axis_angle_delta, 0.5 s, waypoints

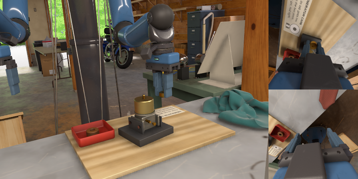R 545 -59 181, 0 0 -100, 0 -100 0, 94. L 430 406 128, 0 0 -100, 64 77 0, 26. Base. Camera 1142 410 334, -96 -13 -26, -11 99 -6

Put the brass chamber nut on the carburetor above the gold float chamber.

right position: 0.0 0.0 0.0
left position: 4.8 -5.4 3.3; rotation: 0.00 -0.01 1.00 30.6; gripper: 1.6
base: 0.0 0.0 0.0
